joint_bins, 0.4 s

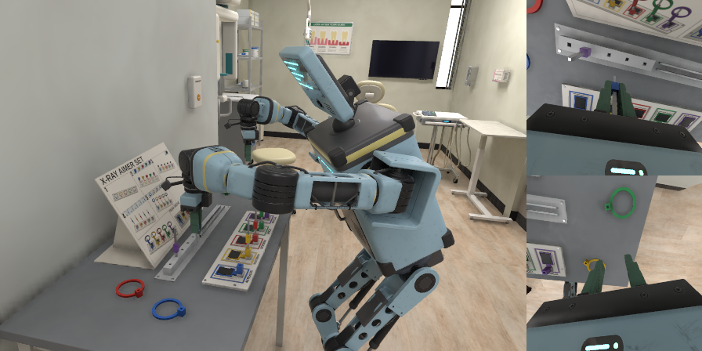R joints 144 79 -96 122 104 -103 44, 388 -386 173, 0 0 -100, 1 -100 0, 37. L joints 127 20 -97 78 -82 87 -142, 580 93 99, 1 0 -100, -33 -94 0, 12. Torso joints 388. Base. Camera 512 1058 605, -13 -93 -33, -99 12 3

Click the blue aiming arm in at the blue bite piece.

127 128 127 128 127 129 128 86 139 188 126 210 130 128 149 0 129 128 128 128
